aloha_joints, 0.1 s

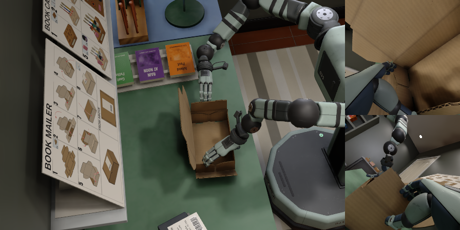R joints 89 54 57 87 -27 -41 -94, 533 -130 112, 19 71 -68, 18 66 73, 56, tips 12 5 105, 18 73 105, 4 74 105, -10 74 102. L joints 122 6 41 105 50 19 16, 542 97 62, 6 1 -100, -98 -20 -6, 81, tips 12 31 89, 18 -110 90, 3 -111 91, -10 -111 87. Torso joints 635. Base. Camera 802 930 1653, -6 -55 -83, -97 21 -7
[2.124, 0.106, 0.708, 1.834, 0.867, 0.326, 0.275, 1.00, 0.012, 0.031, 0.089, 0.018, -0.110, 0.090, 0.003, -0.111, 0.091, -0.010, -0.111, 0.087, 1.559, 0.935, 0.989, 1.519, -0.467, -0.713, -1.635, 0.69, 0.012, 0.005, 0.105, 0.018, 0.073, 0.105, 0.004, 0.074, 0.105, -0.010, 0.074, 0.102, 0.635, 0.000, 0.000, 0.000]

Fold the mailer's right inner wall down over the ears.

[2.098, 0.119, 0.705, 1.806, 0.838, 0.264, 0.234, 1.00, 0.013, 0.030, 0.089, 0.018, -0.109, 0.090, 0.003, -0.086, 0.101, -0.010, -0.111, 0.087, 1.544, 0.818, 0.998, 1.408, -0.464, -0.788, -1.605, 0.70, 0.012, 0.005, 0.105, 0.018, 0.073, 0.106, 0.004, 0.074, 0.105, -0.010, 0.074, 0.102, 0.634, 0.000, 0.000, 0.000]
